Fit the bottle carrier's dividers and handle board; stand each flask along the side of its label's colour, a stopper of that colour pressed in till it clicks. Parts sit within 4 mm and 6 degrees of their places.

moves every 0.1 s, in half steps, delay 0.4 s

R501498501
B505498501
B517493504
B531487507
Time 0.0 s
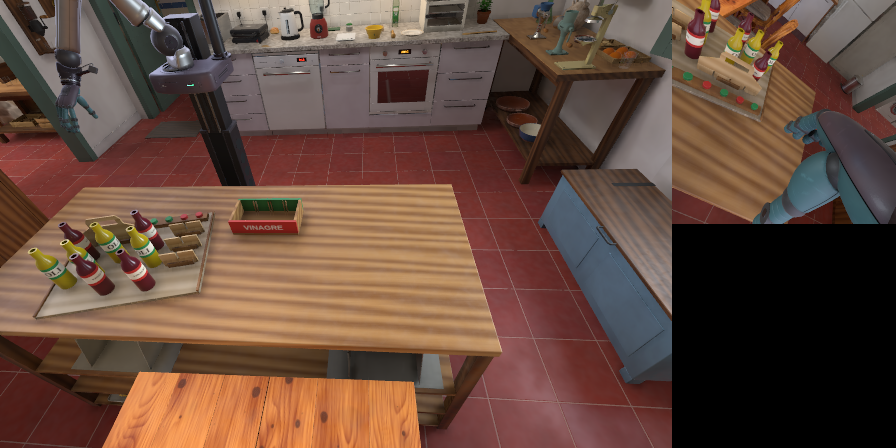C544 R243626549500600500489500401096t515488623i521606624m504606625r487607622l472604602e288500584

B542483509
B544482510
R499502499 B538485509
B525490506
hold
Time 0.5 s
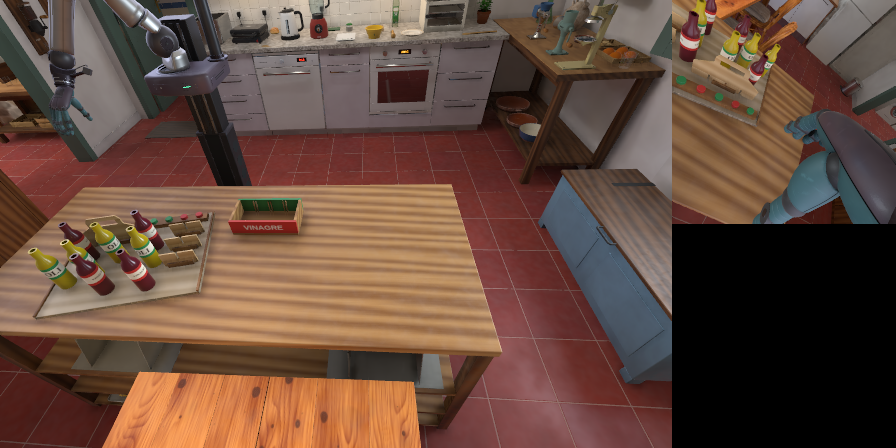C544 R240625540500600500491500400096t515488623i521606624m504606625r487607622l472604602e285500578

hold
hold
hold
hold
hold
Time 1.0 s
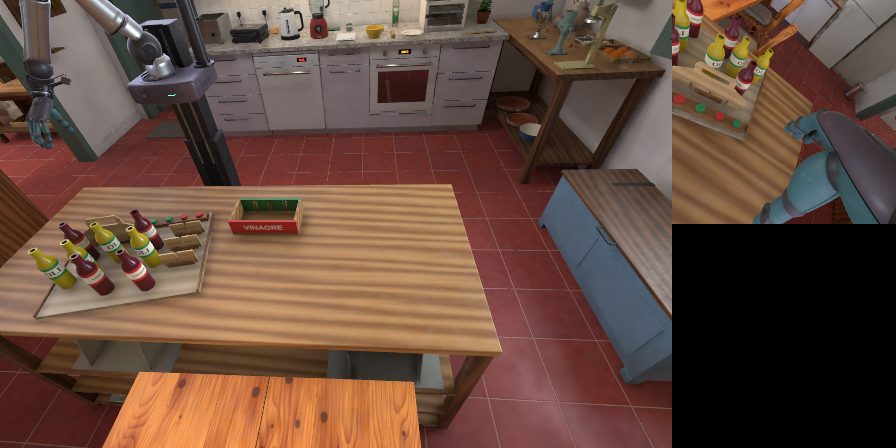C544 R234626523500600500493500400096t515488623i521606624m504606625r487607622l472604602e278500561

hold
hold
hold
R501504501
R501518501e499518499
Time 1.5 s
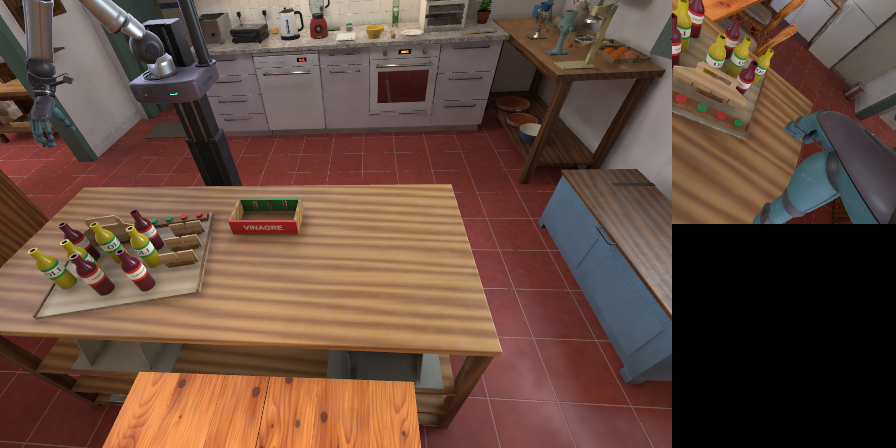C544 R234626524500600500493500400096t515488623i521606624m504606625r487607622l472604602e278500561

R501538501e497536497
R500554503e494552497
R500560503e494556497
R500558503e496556499
R501550501e501552501
